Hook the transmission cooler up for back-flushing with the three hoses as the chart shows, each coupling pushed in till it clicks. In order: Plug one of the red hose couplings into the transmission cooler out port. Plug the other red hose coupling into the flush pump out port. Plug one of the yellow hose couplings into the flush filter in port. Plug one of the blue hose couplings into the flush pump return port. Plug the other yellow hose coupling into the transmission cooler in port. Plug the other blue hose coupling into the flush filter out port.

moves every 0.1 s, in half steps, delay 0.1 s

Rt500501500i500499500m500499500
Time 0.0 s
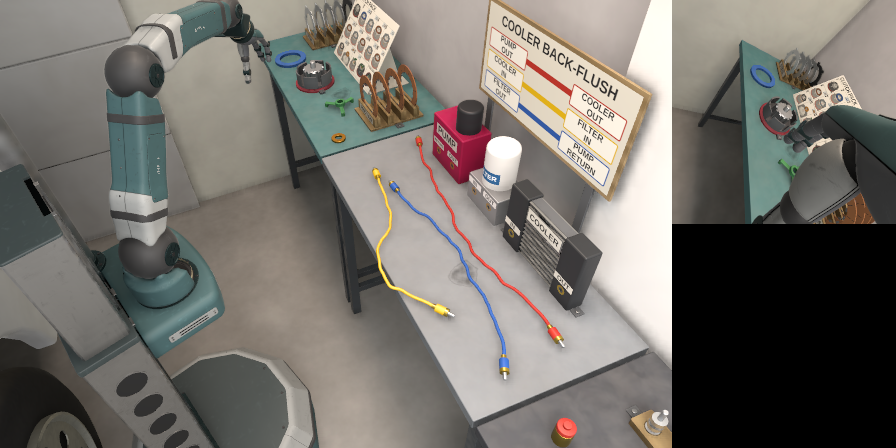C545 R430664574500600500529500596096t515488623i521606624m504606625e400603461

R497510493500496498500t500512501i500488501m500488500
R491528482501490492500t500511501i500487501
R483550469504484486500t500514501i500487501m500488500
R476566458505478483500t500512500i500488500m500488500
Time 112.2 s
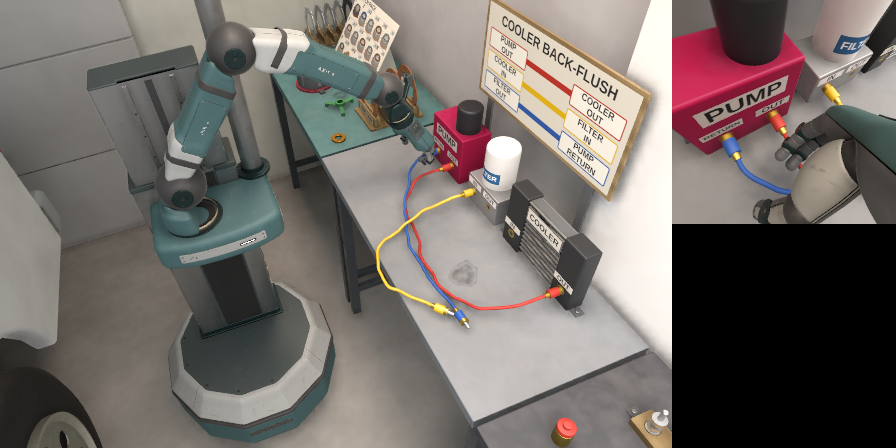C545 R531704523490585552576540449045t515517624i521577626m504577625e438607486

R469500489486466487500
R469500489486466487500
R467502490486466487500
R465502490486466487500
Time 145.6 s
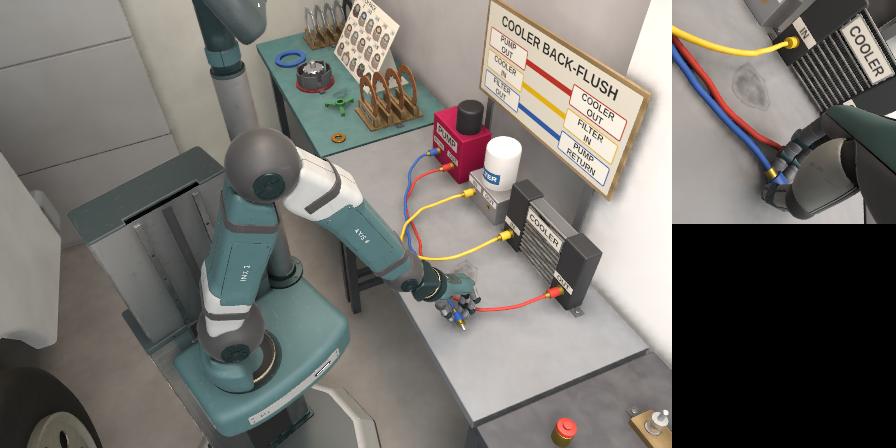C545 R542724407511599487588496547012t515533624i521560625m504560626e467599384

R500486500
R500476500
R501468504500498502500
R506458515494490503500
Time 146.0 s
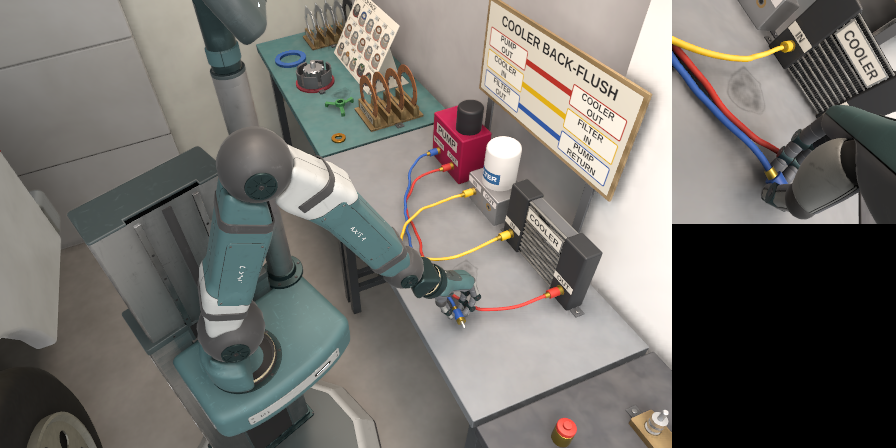C545 R542720408511599487588496547012t515533624i521560625m504559626e463598383

R513456528489482505500
R519462541485474504500t500515496i500491497m501494497
R520474549483470506500t500516495i500489496
R521480553481468508500t501518494i500488496m501493497
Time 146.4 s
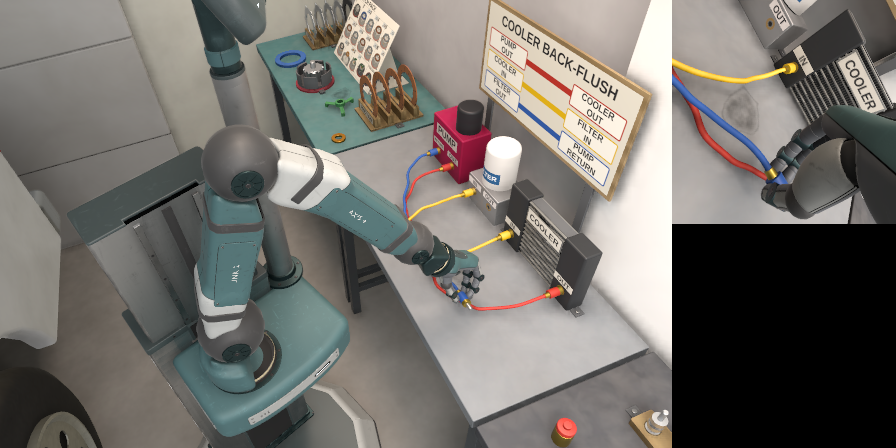C545 R545713413510598481581503559012t515533624i521560625m504559626e460597383

R521482555483468508500t501519493
R521484555483466506500t501514496i499492497m500494497
R521486557483466506500t502514496m500494498
R521488557483466506500
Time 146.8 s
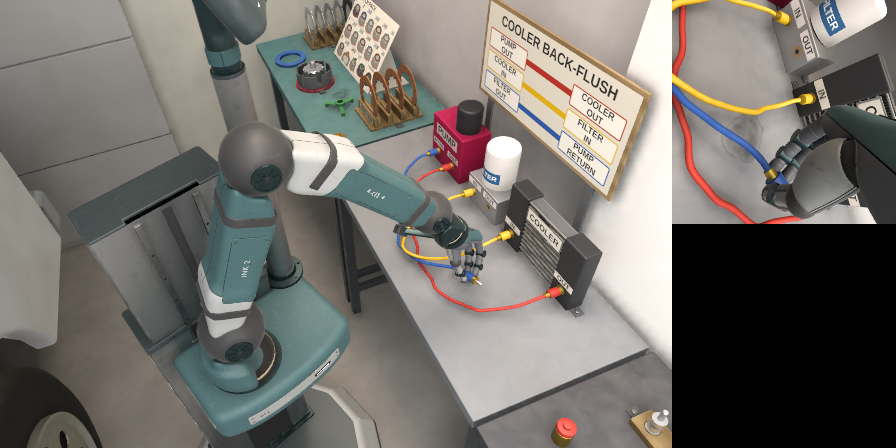C545 R550709425512594469562517576012t514533624i521559625m504560626e466599388

R521488557483466506500
R519490557483466506500t502516495i499491497
R517490557485468506500t502518494i499489496m500493497
R513492558485466506500t502520494i499488496
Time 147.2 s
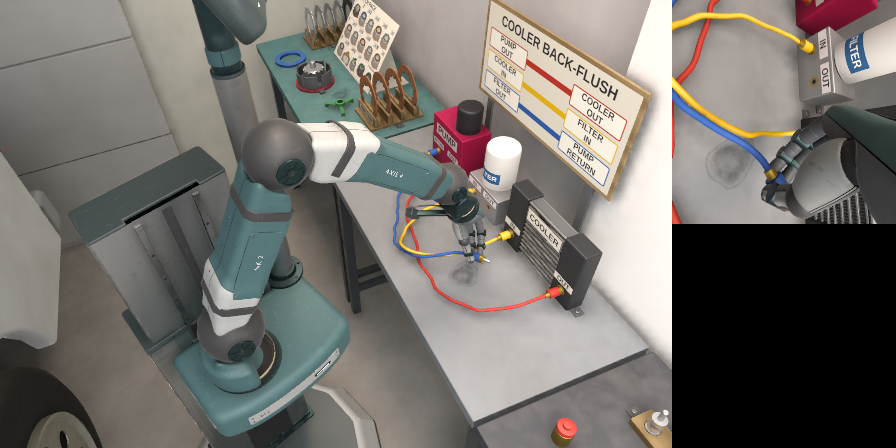C545 R554707436516591461542530586012t515533624i521560625m504560626e472603394

R511494558485466506500t502520493m500492497
R507496557485466506500
R503498557485466506500i500487495
R497500556487464506500
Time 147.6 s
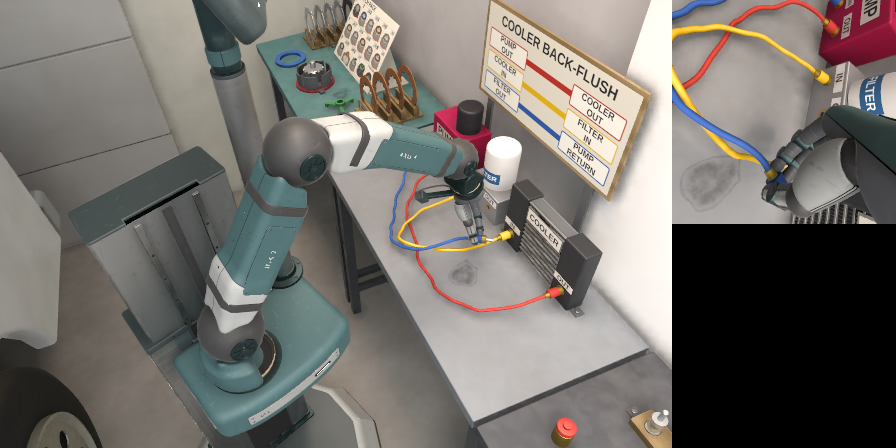C545 R556706447522587456518541589011t515533624i521560625m504560626e477608401

R495502556487464506500
R491502555487464506500
R489504555487466506500
R487506555489466507500
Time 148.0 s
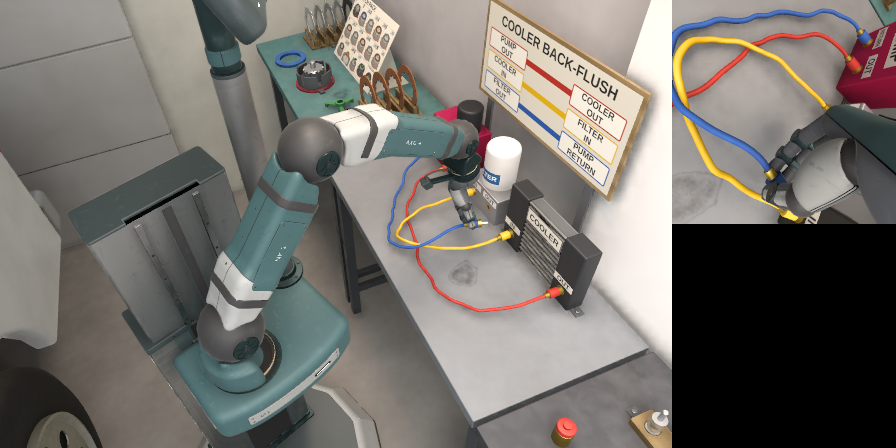C545 R555706457529584454496549587011t515533624i522559625m504560626e480612406

R489510553489464507500
R492514549487464506500
R496522544487464506500
R506532535487466508500
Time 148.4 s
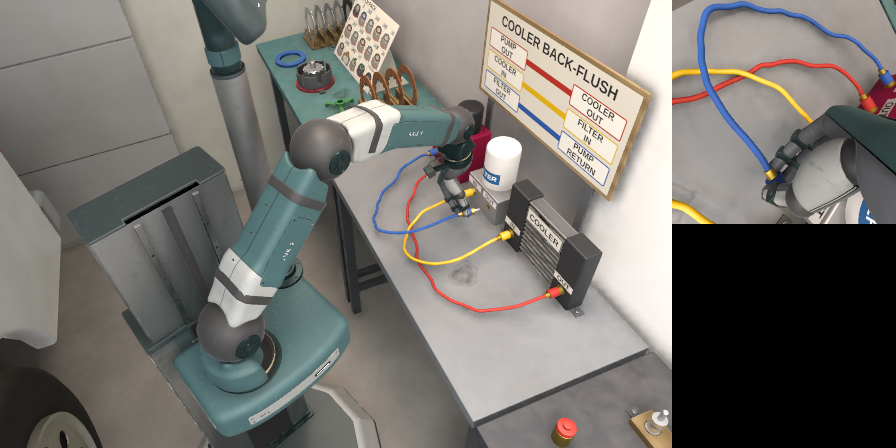C545 R554709468536581455473556578011t515533624i522559625m504560626e483618414

R513538528489468509500
R516538518491476507500
R513532510493482505500
R508518503
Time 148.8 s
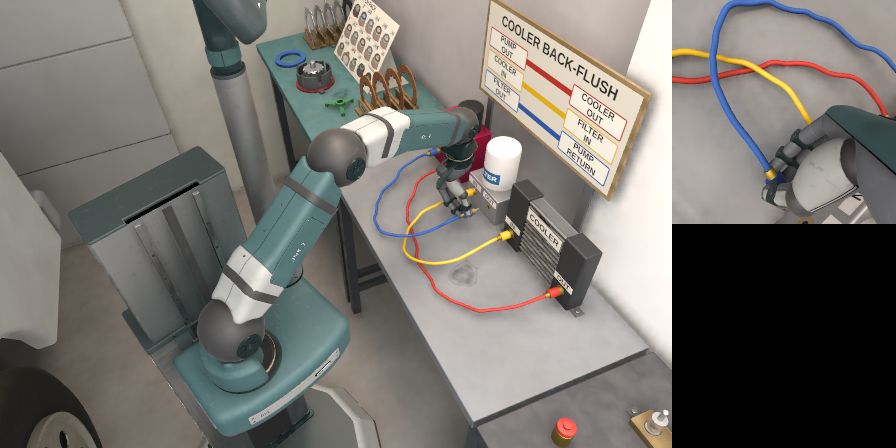C545 R556716473541580456455559566011t515533624i522559625m504560626e488628421

hold
R500498500500500500500
hold
R500500500
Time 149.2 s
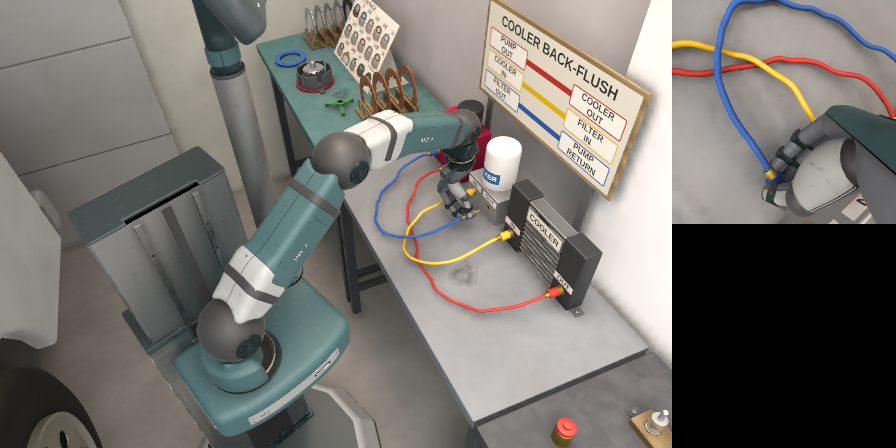C545 R557717473541580457452560565011t515533624i522559625m504560626e490631423

hold
R506498501
R511498505502502498500
R515498508502504496500
R515496508
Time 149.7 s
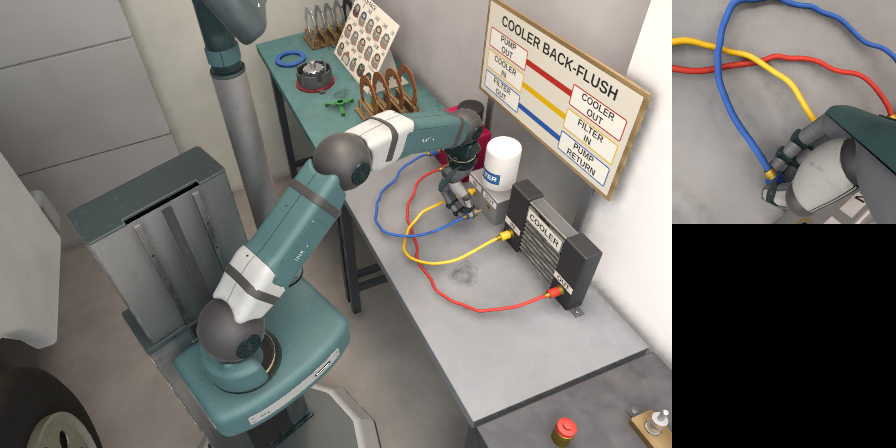C545 R559718474542580457453560565011t515533624i522559625m504560626e491632423

R517496506502502498500
R517498506
R516500504
R514500504500500500500
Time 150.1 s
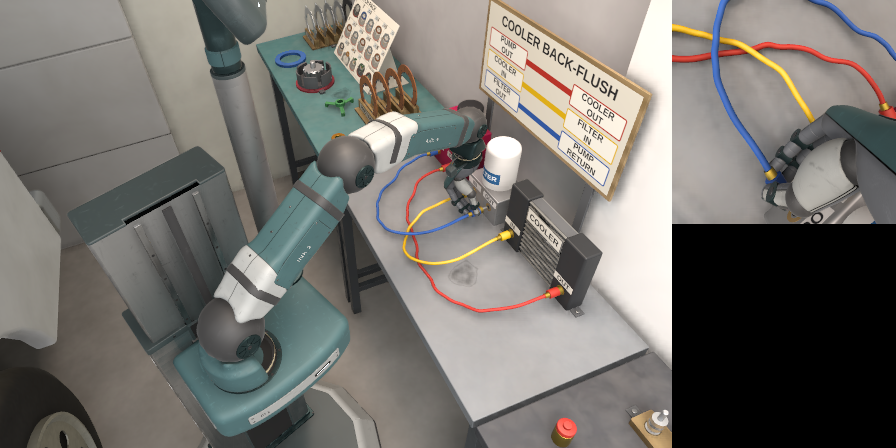C545 R562717475542580457455559567011t515533624i522559625m504560626e492634424

R512500504
R509500505
R508498503
hold
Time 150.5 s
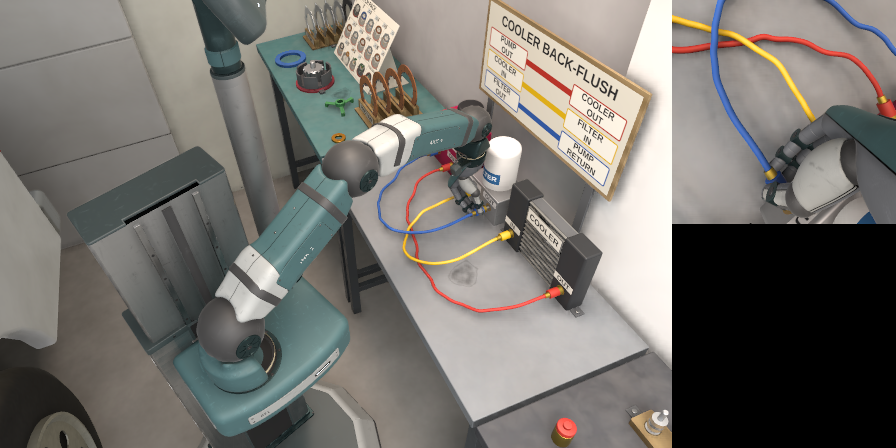C545 R564717476542580457455560567011t515533624i522559625m504560626e494637425

hold
hold
Rt504529487i498481492m501488494
R504498502500502500500t504534484i498478490m501487493
R506498503m501486493
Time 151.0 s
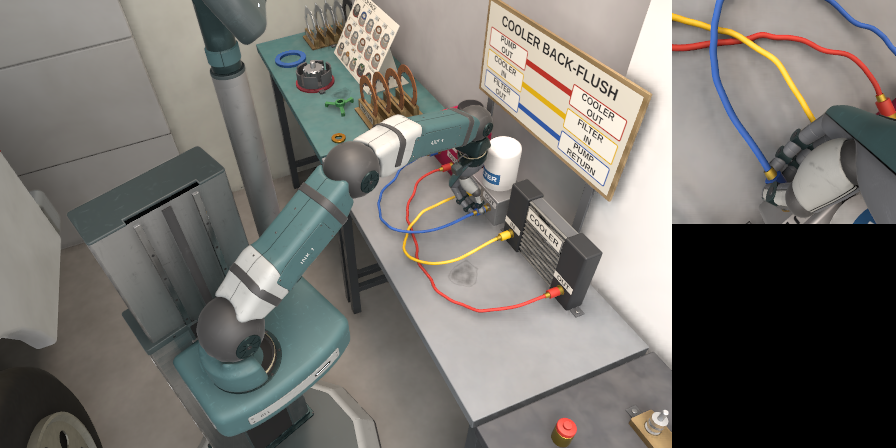C545 R564717476542580457455560567011t515534624i521559625m504560626e494638425

R510500503
R518500504502502498500
R525500507502502496500
R529500508504504497500
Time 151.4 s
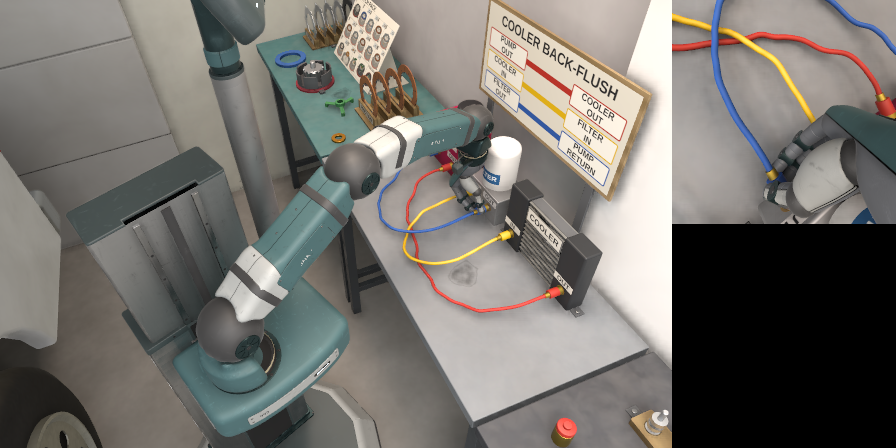C545 R565717477542580457455560566010t514534624i519559625m504560626e495640425

R529504510
R529504510
hold
hold
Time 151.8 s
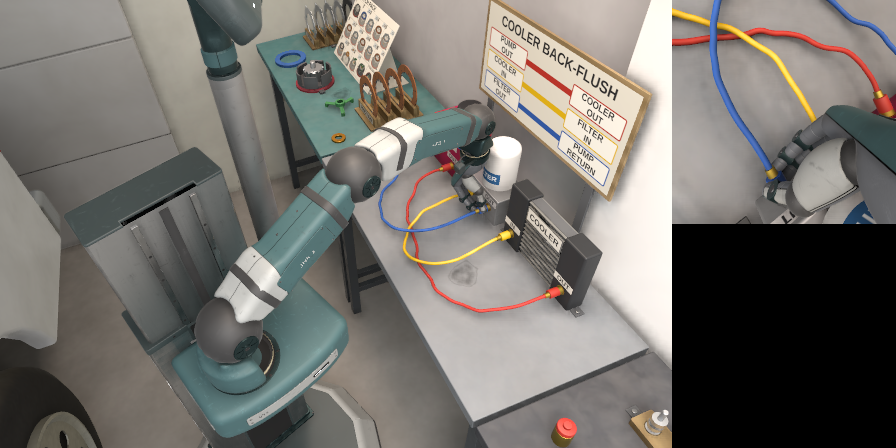C545 R566717477542580457455560566010t515535624i519561625m505560627e495641426

R527504508504506497500
hold
hold
hold
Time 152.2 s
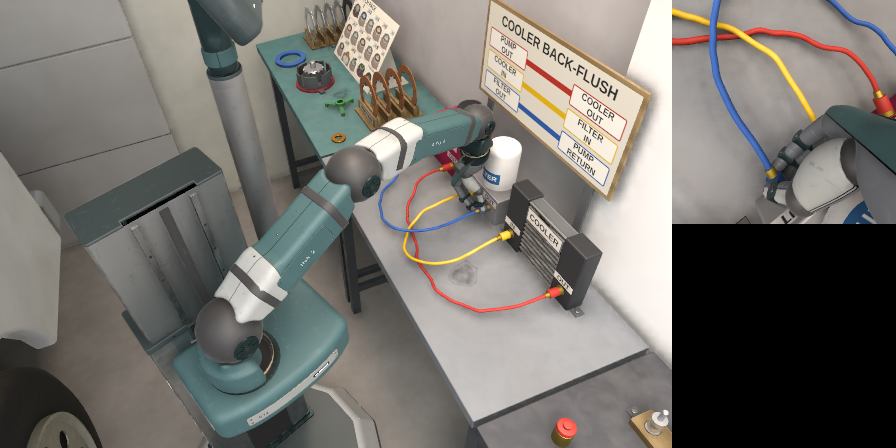C545 R566717477542580457455560566010t515535624i519561625m505560627e495641426

hold
hold
hold
hold
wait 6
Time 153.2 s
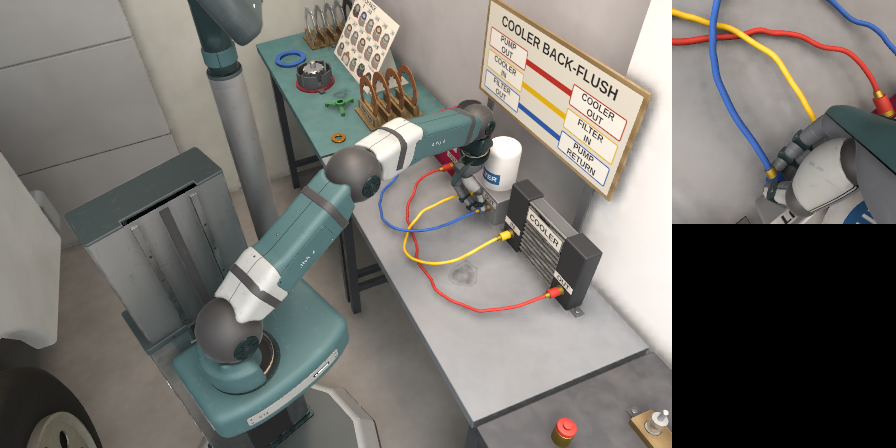C545 R566717477542580457455560566010t515535624i519561625m505560627e495641426

hold
hold
hold
hold
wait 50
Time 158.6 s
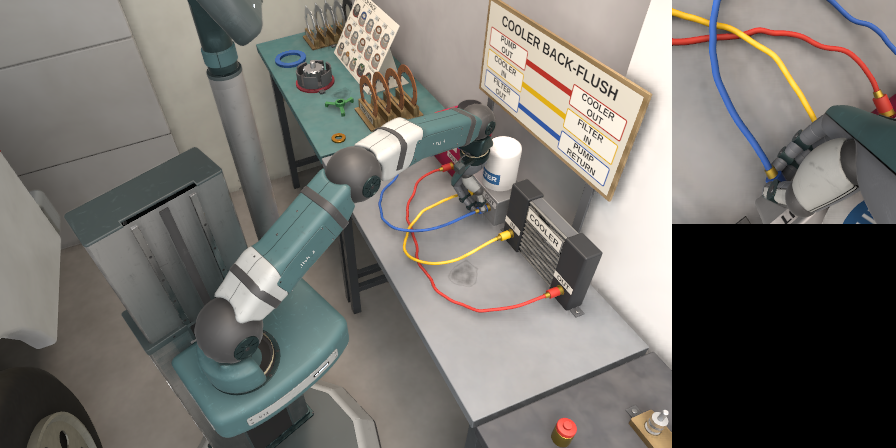C545 R566717477542580457455560566010t515535624i519561625m505560627e495641426

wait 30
R518502504502504498500
R510502501t503529487i500478492m500487494
R502502500500504500500t503527489i501480493m500488494
R498502498t503525490i501482493m500489494
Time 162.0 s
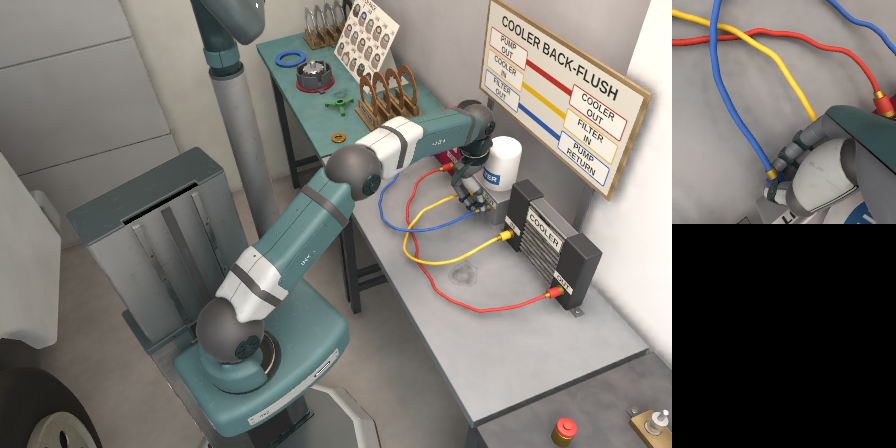C545 R566717477542580457455560567010t514535624i520560626m504560627e495639425

R498502500500502500500t503524491m500488495
Rt503524491i498484494m500489495
Rt503524491
Rt503523491i499486494
Rt503523492i499486494m500490495
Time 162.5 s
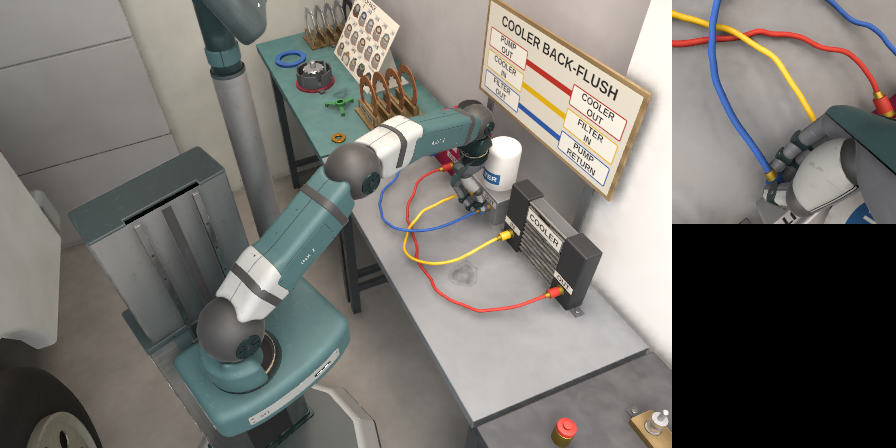C545 R566717477542580457455559567011t514533624i521558625m504559627e494639425

Rt502514495i499493497m500497497
R500500502t501497499i500508500m500509499
R501498504t501485500i500517500m500513499
R497494508t501482500i500518500m500513499
R488484515500498500500m499515499
R475472519500496500500t500493500i500505500m499519498
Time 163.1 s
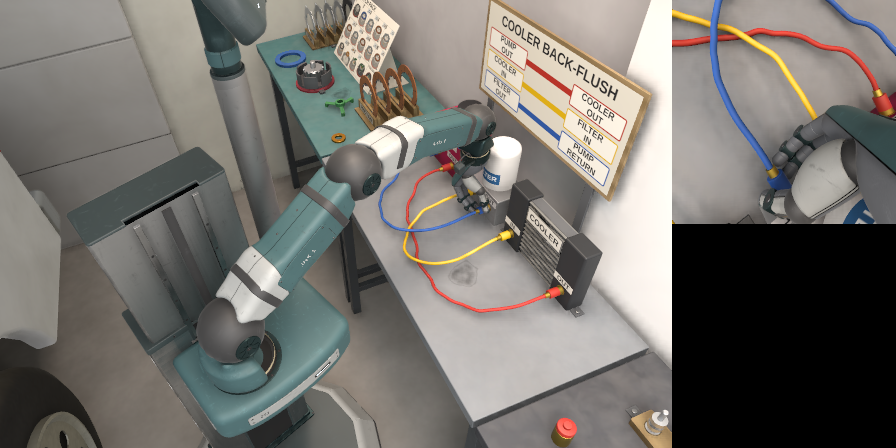C545 R566716476542580457456559567030t515523624i521572626m505564626e494639425

R462460513500494500500t500498500m498518499
R451454502500494502500i500499500m498514499
R437444490500494502500m499509500
R428438481500496502500m500497501
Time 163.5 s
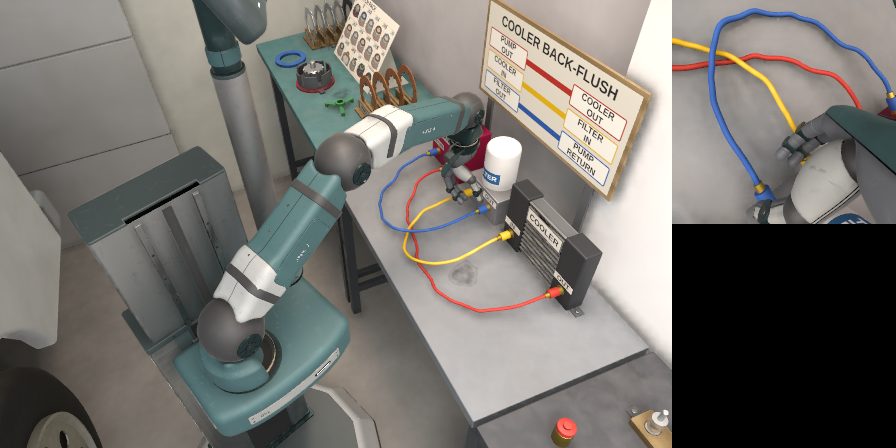C545 R557708479544580459452559565050t515516624i521577625m503585624e487628423

R425436474500494500500m501492501
R427438474500494500500m501492501
R429440475498494502500
R433444475498494502500
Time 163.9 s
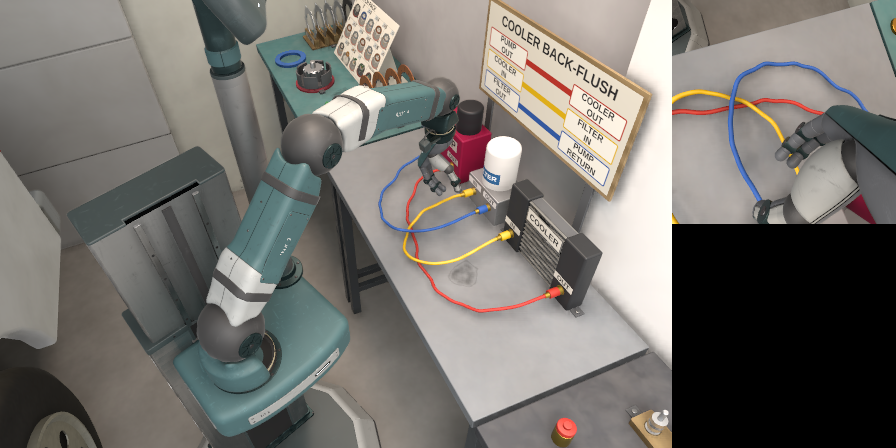C545 R544696475546580461450559563047t515516624i521577625m504579625e478616417

R446456481
R461470487500496500500
R481486491
R494494497
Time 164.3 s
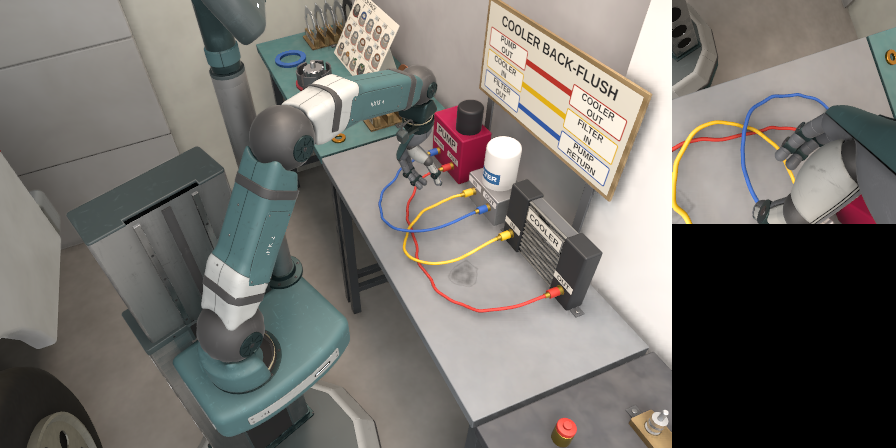C545 R533687470547580463447559561046t515516624i521577625m504578625e468607410

hold
hold
hold
R498500500
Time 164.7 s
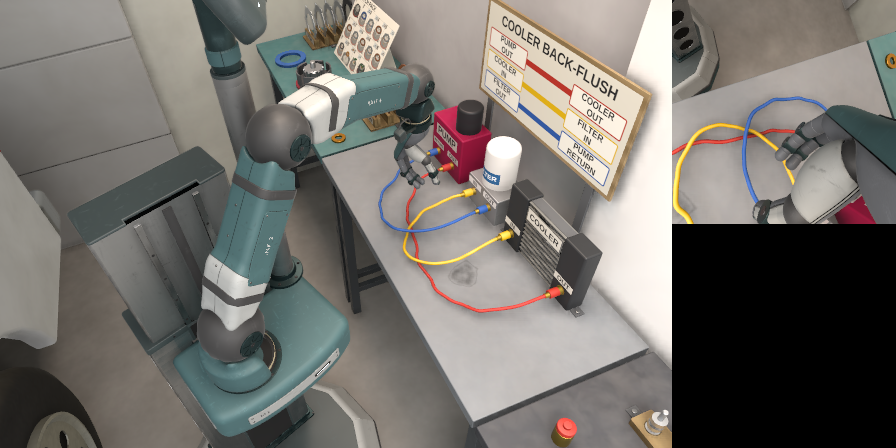C545 R532686470547580462447559561046t515516624i521577625m504578625e468607410

hold
hold
R500500500
hold
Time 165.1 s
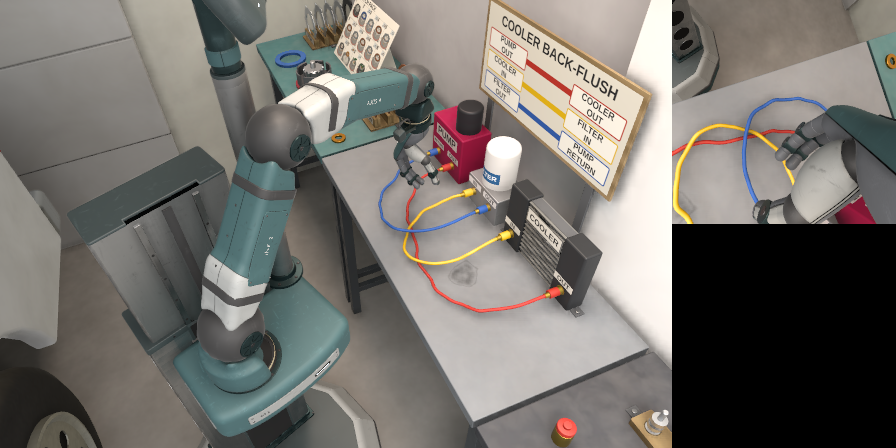C545 R532686470547580462447559561046t515516624i521577625m504578625e468607410

hold
hold
hold
hold
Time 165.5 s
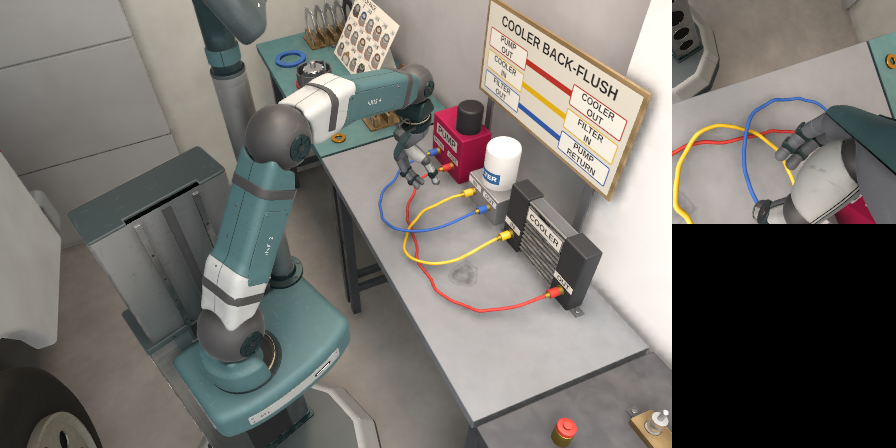C545 R532686470547580462447559561046t515516624i521577625m504578625e468607410

done
